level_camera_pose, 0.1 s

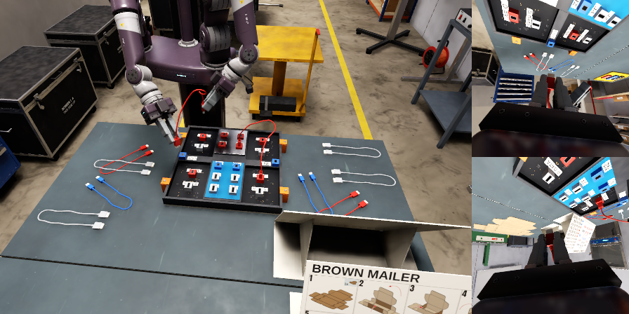R -194 597 714, 49 65 -58, 71 10 70, 17. L -99 575 865, -64 75 -20, 11 -17 -98, 17. Base. Camera 837, 0 69 72, 100 0 0
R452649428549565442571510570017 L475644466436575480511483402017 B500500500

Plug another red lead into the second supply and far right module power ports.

R456652426563560451554512583000 L486647466438576483506483402000
